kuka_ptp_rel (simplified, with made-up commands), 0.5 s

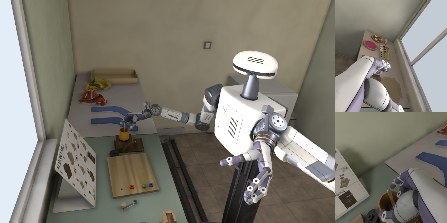R joints -16 29 35 105 45 -43 55, 487 -535 147, 71 40 -58, 49 -87 0, 34, tips 15 13 125, 15 81 126, 6 43 74, -10 40 66, -21 39 59. L joints 23 94 16 136 52 -98 147, 452 436 572, 92 -6 -39, -3 -100 7, 96, tips 15 12 123, 21 -106 124, 4 -106 125, -13 -107 122, -28 -104 102. Torso joints 831. Base. Camera 858 826 1040, -38 -79 -48, -92 40 8

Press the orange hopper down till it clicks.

R: PTP_REL {A1 4.59, A2 5.49, A3 -5.34, A4 3.25, A5 -13.99, A6 -17.10, A7 6.18}
R: GRIP(25.9)
R: SET_thumb({thumb_x 0.3, thumb_y 2.8, thumb_z -0.3})
R: SET_index({index_x 0.3, index_y -4.6, index_z -0.2})
R: SET_middle({middle_x 0.0, middle_y 0.0, middle_z 1.0})
R: SET_ring({ring_x -0.9, ring_y 0.0, ring_z -0.1})
R: SET_little({little_x 0.2, little_y 0.8, little_z 0.5})
